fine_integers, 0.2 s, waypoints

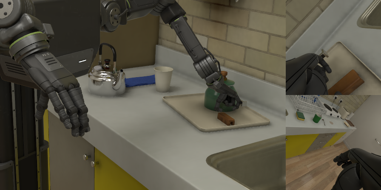R 446 -387 337, 0 0 -100, 100 0 0, 81, tips 13 -10 103, 18 89 104, 3 90 105, -11 90 102, -24 88 86. L 354 604 42, 1 0 -100, -59 -80 0, 27, tips 13 -12 91, 13 -67 91, 5 -36 63, -8 -34 55, -18 -33 50. Base. Camera 946 -929 626, -50 80 -31, 84 54 4
44642,-38681,33678,-22206,-22185,10,8060,1254,-1037,10329,1775,8900,10427,331,8962,10528,-1054,8991,10218,-2367,8784,8576,35430,60358,4222,-29823,9819,-145,2737,1281,-1158,9062,1305,-6681,9117,539,-3629,6268,-811,-3377,5505,-1829,-3263,5001,0,0,0

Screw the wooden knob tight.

44653,-38671,33675,-22210,-22188,0,8060,1252,-1034,10329,1776,8898,10428,330,8961,10529,-1056,8989,10218,-2367,8783,8577,35257,60046,2758,-29865,9835,-4,2193,1281,-1658,8962,1305,-6281,9017,539,-3629,6068,-811,-3377,5405,-1814,-3301,4974,6,-1,-2
